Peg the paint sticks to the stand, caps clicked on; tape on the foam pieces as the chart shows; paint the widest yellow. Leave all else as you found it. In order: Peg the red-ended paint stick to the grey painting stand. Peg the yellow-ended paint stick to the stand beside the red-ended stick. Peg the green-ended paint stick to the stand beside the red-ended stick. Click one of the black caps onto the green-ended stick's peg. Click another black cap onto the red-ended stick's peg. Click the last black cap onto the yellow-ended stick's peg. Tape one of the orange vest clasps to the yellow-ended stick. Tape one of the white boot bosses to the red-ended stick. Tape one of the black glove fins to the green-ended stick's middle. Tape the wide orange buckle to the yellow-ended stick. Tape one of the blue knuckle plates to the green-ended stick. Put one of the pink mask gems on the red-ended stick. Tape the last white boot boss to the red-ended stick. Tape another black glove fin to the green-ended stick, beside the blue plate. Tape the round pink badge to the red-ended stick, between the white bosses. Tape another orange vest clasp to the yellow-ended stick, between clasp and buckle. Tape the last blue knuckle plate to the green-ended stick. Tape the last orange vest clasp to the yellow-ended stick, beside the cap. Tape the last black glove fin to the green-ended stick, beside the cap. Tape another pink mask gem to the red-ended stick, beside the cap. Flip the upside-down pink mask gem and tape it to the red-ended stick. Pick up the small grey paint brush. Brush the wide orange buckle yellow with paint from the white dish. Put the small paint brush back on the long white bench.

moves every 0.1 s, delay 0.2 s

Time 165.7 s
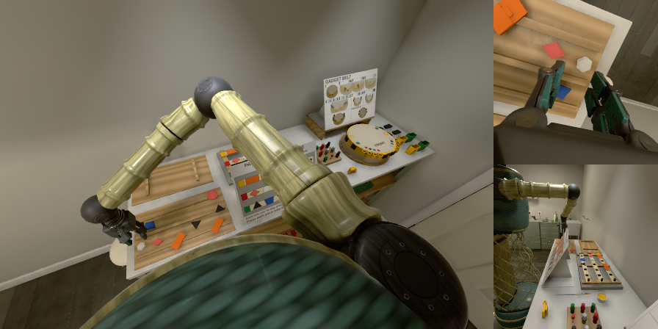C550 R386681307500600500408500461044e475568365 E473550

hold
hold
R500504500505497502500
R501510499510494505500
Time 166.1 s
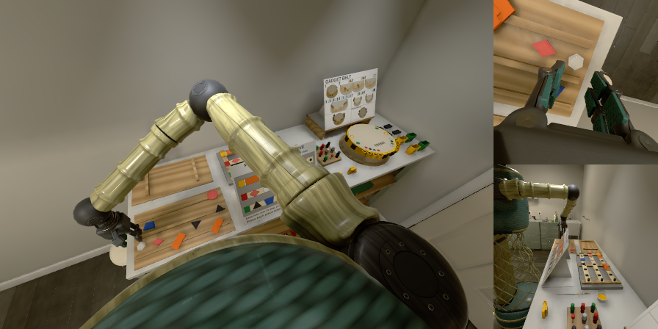C550 R385681306500600500407500462044e474568365 E473550

R501516497516491508500e482488486
R502520497520490510500e476490481
R501520497517491509500e479495483
R501517498510494506500e485504488
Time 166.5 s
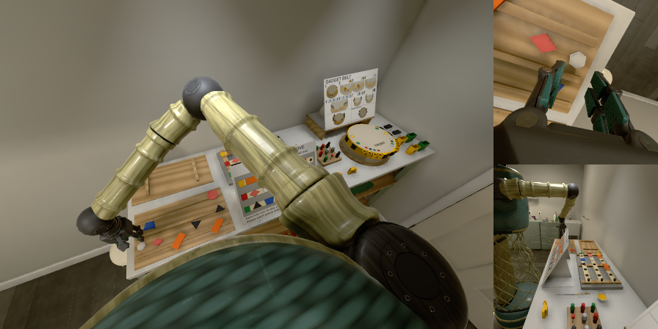C550 R385687306491598517412500453044e467563359 E473550

R501516499505497503500
R501512501502499501478
R501508500
hold
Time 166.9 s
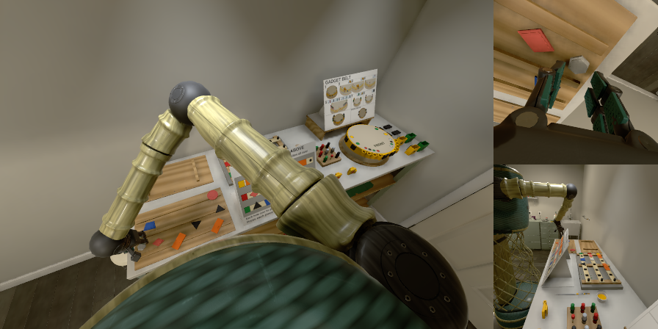C550 R385695305481594529415500447044e462567356 E473550

hold
R500499499
R500492500500500500497
R500482501
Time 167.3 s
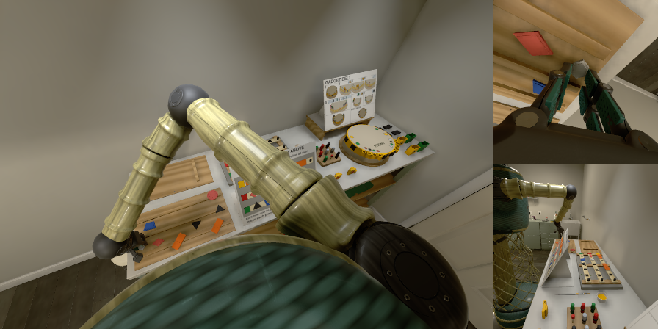C550 R385696305482594529415500447024e462567356 E473550

R504470506500497500500e513476508
R510463513500491500500e523468514
R521472529500482500500e538466523
R531485543500473500500e551470530
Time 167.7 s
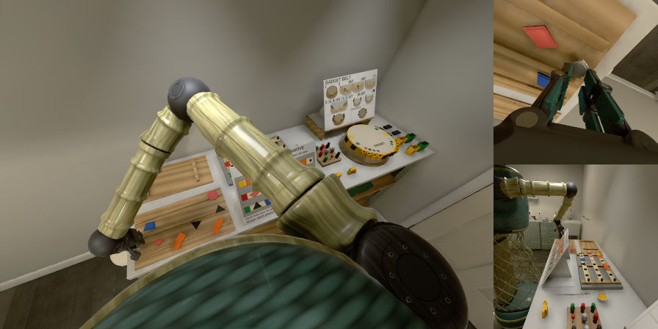C550 R387686307480594529417500444022e468557359 E473550

R538496550500470500500
R539499550499471500500
R540500549500472500500
R540499547500474500500
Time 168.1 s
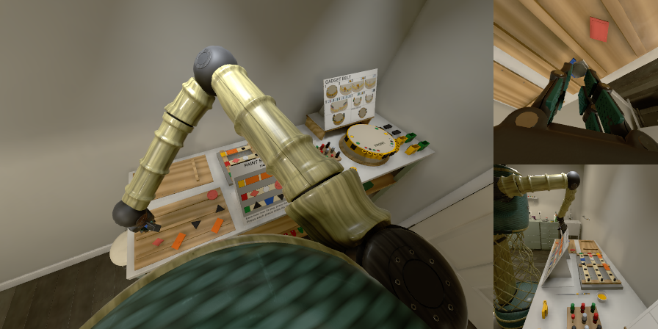C550 R400680325471594519445500417022e490545370 E473550

R541499547500476500500
R542499546500477499500
R543500546500479499500
R543500545500480500500e503457484
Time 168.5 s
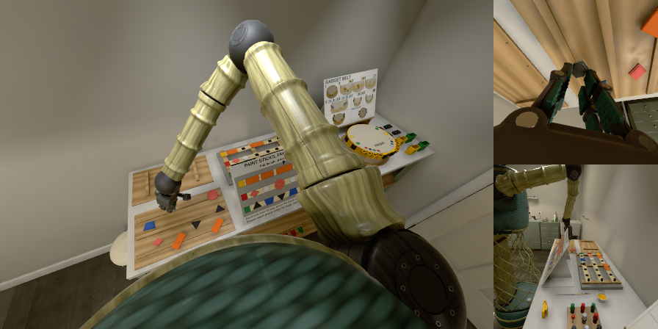C550 R417680345466594507480500402022e509533375 E473550

R544500543500482500500
R544499543500484499500
R545499544501486499500e459469467
R545499542501487499500e480485483
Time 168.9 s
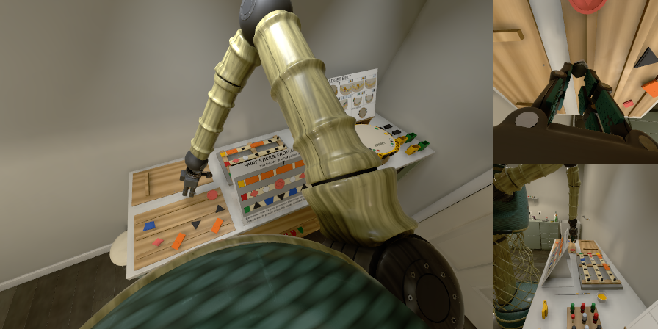C550 R437680364465594496508499400022e504515365 E473550

R548501542500489499500e497496496
R550501542500491499500e505499502
R550501540501493499500e512503507
R548500537501494499500e516505510
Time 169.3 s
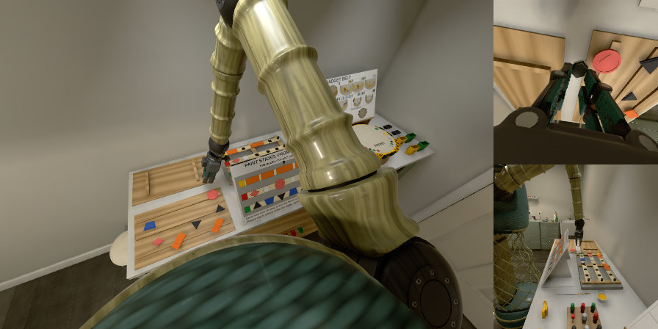C550 R454679381466594491525500403022e501511362 E473550

R549501537500495499500e520506511
R551501538500497499500
R551501538
R551500537500499500500e525508512
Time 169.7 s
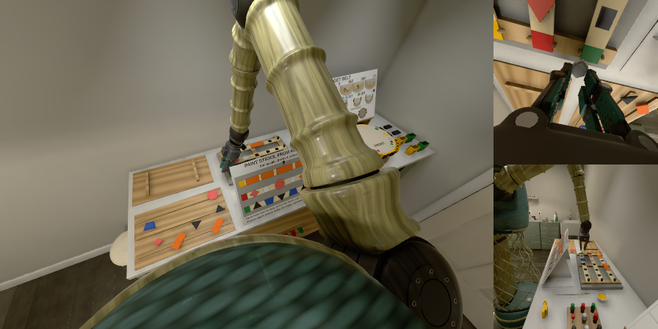C550 R479679400468594488534500406022e511514367 E473550

R551500536e528510513
R551501536501499500500e526511512
R551501537e524512511
R550500537500499499500e524514511
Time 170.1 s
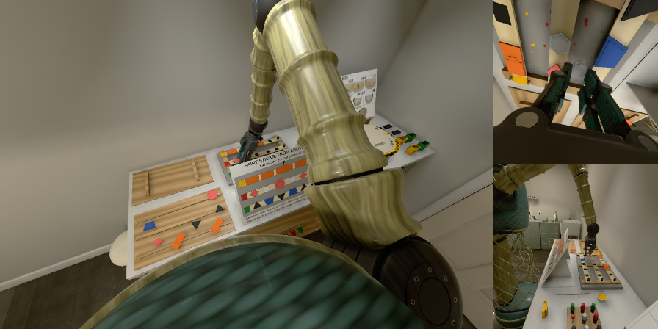C550 R501679416468594487536499407022e522519372 E473550

R549500535500499499500e524516511
R544501531e522516510
R532504522501499500500
R518507512
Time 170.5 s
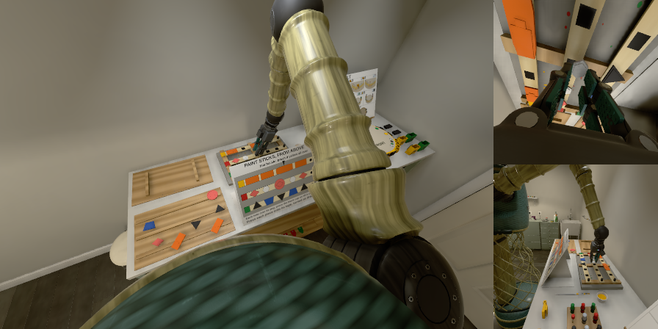C550 R520679429468594486537499407022e529523376 E473550

R507505505
hold
hold
hold
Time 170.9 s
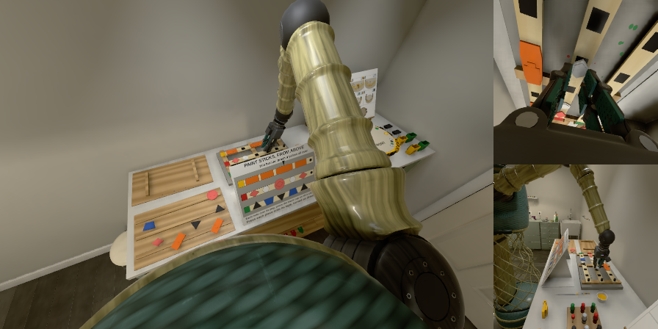C550 R529682436468594487538500408022e534529378 E473550

R500505499
R501510499
R501511499
R500508500500501500516
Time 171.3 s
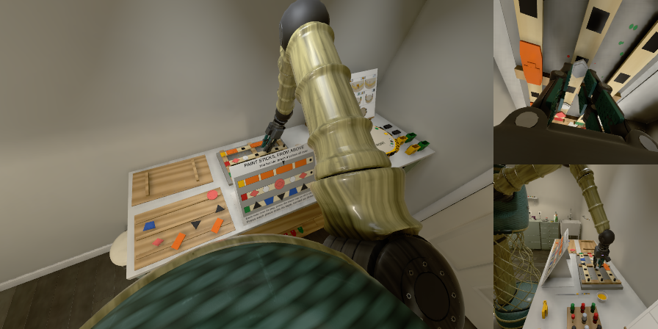C550 R529683436468594487538500408022e534530379 E473550

R500504499
R500502499
hold
R500499501
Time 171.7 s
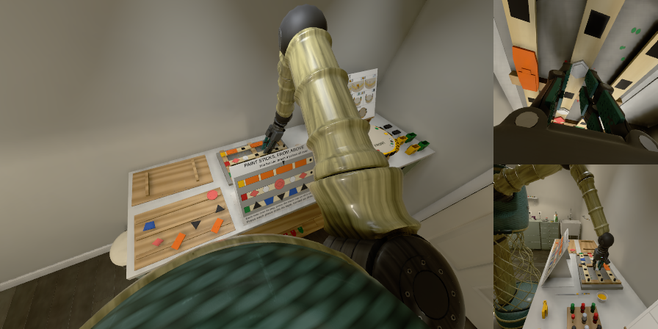C550 R530686436468594487537500407039e535532380 E473550

R500495500501500498500
R501491500502500494500
R502495500506500486500e464490491
R503501501509499479500e445495488
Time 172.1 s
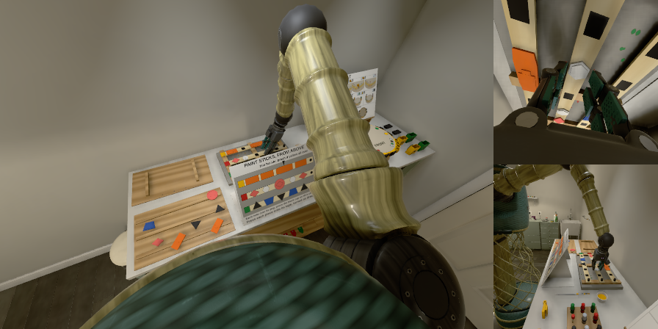C550 R530685436470595488537500407038e531530378 E473550

R503503502508499480500
R503502501506500485476
R503501500503500491500
hold
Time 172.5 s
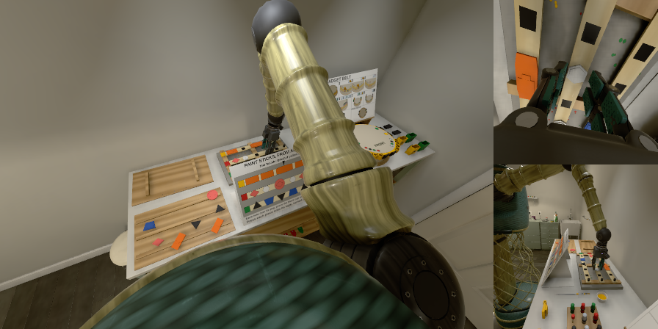C550 R532685437492600497538500407038e515529375 E473550

R500500500
R499500500
R499502499
R500504499
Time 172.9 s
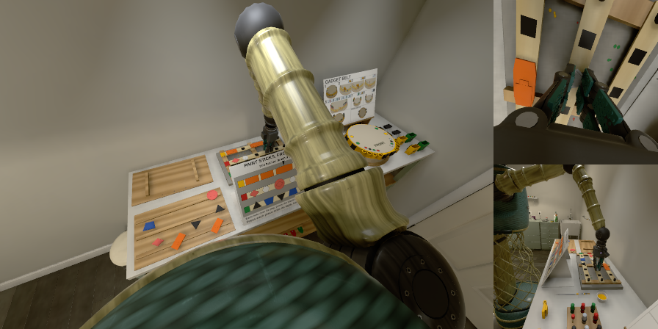C550 R532685437500600499538499407014e507530373 E473550

R500506499
R500507500
hold
hold
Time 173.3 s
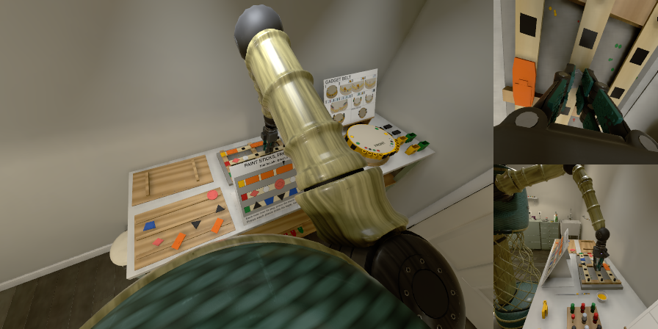C550 R532686437500600500538500407014e507531374 E473550

R500499500
R498491499
R489482493
R481477487
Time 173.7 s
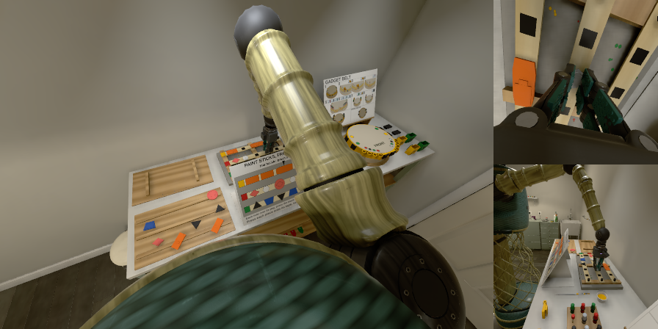C550 R532686437500600499538499407014e507530373 E473550

R485484489e481489488
R494494495e478503492
R500501500e474512494
Re472515493
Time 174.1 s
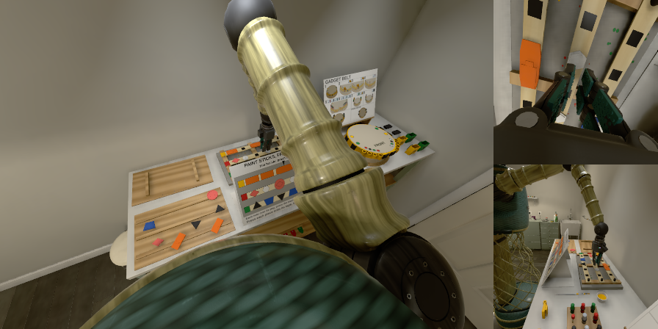C550 R527678434500600500538500407014e499526369 E473550

Re472516492
Re472518492
R495498496500500500538e475513491
R477499485e475499485
